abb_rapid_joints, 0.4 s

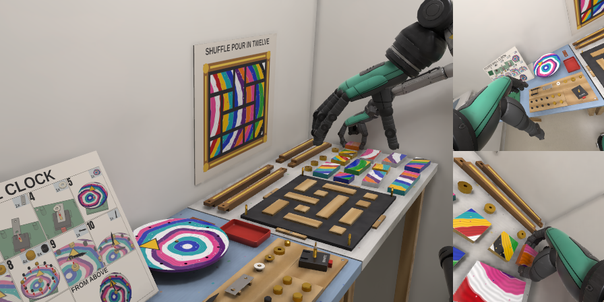R joints 42 101 -66 85 92 -24 7, 402 -664 30, -3 -10 -99, 96 -30 0, 45, tips 15 16 124, 23 77 125, 7 77 125, -10 40 62, -21 40 55. L joints 41 79 8 132 85 -102 40, 377 308 337, 0 0 -100, -100 0 0, 96, tips 15 12 123, 21 -106 124, 4 -106 125, -13 -107 122, -28 -104 102. Torso joints 251. Base. Camera 364 1119 574, 26 -91 -32, -96 -28 1
T_ROB_R: MoveAbsJ [41.9,101.1,-66.4,85.0,91.7,-24.2,6.7], vmax, fine, tool0;
T_ROB_R: g_MoveTo 45.2;
T_ROB_R: Set_thumb [15.2,16.4,124.2];
T_ROB_R: Set_index [23.4,76.6,125.2];
T_ROB_R: Set_middle [6.6,76.7,124.9];
T_ROB_R: Set_ring [-10.0,40.1,61.6];
T_ROB_R: Set_little [-21.0,40.0,55.5];
T_ROB_L: MoveAbsJ [41.3,78.5,7.9,131.6,84.8,-101.7,40.0], vmax, fine, tool0;
T_ROB_L: g_MoveTo 96.0;
T_ROB_L: Set_thumb [15.0,12.0,123.1];
T_ROB_L: Set_index [21.1,-105.7,124.2];
T_ROB_L: Set_middle [4.0,-106.2,125.3];
T_ROB_L: Set_ring [-12.5,-106.9,121.5];
T_ROB_L: Set_little [-28.2,-104.4,102.2];
Set_torso [250.8];
Set_base [0.0,0.0,0.0];

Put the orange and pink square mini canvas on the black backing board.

T_ROB_R: MoveAbsJ [41.1,104.0,-58.5,104.3,59.4,-42.1,55.5], vmax, fine, tool0;
T_ROB_R: g_MoveTo 30.2;
T_ROB_R: Set_thumb [16.2,30.2,122.3];
T_ROB_R: Set_index [22.6,68.3,124.0];
T_ROB_R: Set_middle [6.4,69.2,123.0];
T_ROB_R: Set_ring [-9.9,41.0,57.1];
T_ROB_R: Set_little [-21.3,40.8,52.3];
T_ROB_L: MoveAbsJ [41.8,78.7,7.3,131.6,84.9,-101.4,40.1], vmax, fine, tool0;
